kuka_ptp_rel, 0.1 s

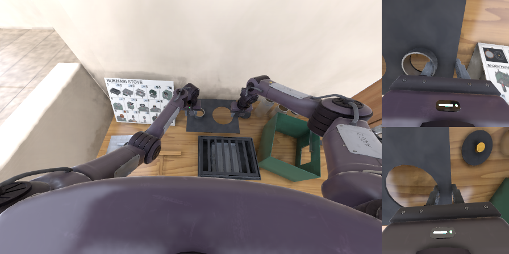R joints 72 32 -97 57 -60 -7 -66, 610 -261 109, 14 1 -99, 1 -100 -1, 31. L joints 39 -10 -19 46 -21 -82 -138, 609 23 106, 5 1 -100, 0 100 1, 48. Torso joints 744. Base. Camera 128 1 778, 50 2 -87, 4 -100 0

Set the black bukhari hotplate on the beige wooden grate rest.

R: PTP_REL {A1 -0.12, A2 -0.08, A3 0.07, A4 -0.18, A5 0.06, A6 -0.03, A7 -0.11}
R: GRIP(19.2)
L: PTP_REL {A1 0.09, A2 0.05, A3 -0.14, A4 -0.37, A5 -0.18, A6 0.35, A7 0.24}
L: GRIP(38.4)
SET_torso({t1 8.9})
